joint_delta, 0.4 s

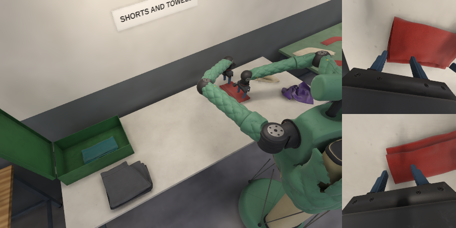R joints 91 21 -103 101 -97 75 -21, 734 74 76, 8 2 -100, 97 22 8, 63. L joints 90 26 -103 71 -82 81 -33, 937 122 75, -9 -2 -100, -97 -22 9, 61. Torso joints 672. Base. Camera -415 779 1317, 66 -5 -75, -19 -98 -11

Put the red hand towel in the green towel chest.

R508515490524471485519500 L495479507465522520483500 T501 B500500501
